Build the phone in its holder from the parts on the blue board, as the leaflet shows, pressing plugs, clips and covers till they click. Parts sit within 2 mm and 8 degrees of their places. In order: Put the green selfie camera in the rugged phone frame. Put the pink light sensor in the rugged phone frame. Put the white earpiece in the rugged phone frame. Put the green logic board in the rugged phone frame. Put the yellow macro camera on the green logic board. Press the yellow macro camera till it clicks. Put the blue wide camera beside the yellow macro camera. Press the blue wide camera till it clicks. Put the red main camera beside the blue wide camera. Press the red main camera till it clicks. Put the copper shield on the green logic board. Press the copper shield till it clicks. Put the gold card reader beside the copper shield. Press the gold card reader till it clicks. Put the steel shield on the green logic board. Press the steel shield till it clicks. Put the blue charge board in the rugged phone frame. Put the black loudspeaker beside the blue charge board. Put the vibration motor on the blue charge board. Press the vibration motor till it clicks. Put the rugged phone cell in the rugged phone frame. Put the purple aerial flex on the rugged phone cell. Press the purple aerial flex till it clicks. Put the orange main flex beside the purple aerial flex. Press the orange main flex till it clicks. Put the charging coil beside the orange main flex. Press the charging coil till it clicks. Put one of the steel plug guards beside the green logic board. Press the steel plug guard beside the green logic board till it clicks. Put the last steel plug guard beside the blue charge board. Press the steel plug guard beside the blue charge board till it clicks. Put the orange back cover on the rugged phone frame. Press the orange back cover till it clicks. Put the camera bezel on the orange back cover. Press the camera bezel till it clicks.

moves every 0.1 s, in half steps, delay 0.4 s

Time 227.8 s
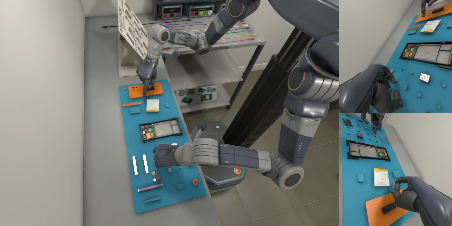C554 R484665411502600502444503417000t533578594i529610622m505540564r490537559l478538555e555647467 L506668315500600501594500465008t518470607i518437608m507457574r490460566l479461560e601645300

hold
hold
hold
hold
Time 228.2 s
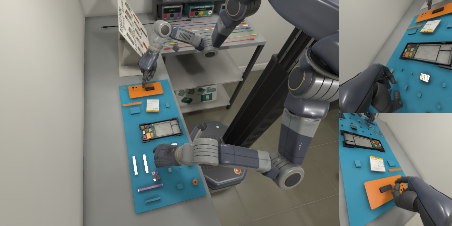C554 R483666422500600500439500421000t533578594i529610622m505540564r490537559l478538555e562649466 L506668315500600500594500465008t518470607i518437608m507457574r490460566l479461560e601645300

hold
hold
R502500499
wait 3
R503514501498500501500
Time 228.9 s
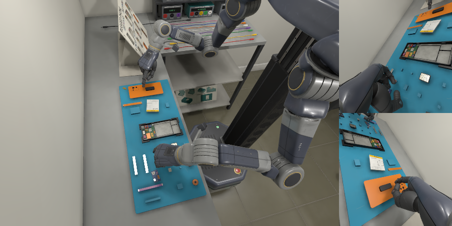C554 R483666422500600501439501421000t533578594i529610622m505540564r490537559l478538555e561649466 L506668315500600500594500465008t518470607i518437608m507457574r490460566l479461560e601645300

R503526501
R502524499
R502514499
R501508502
R501504502
hold
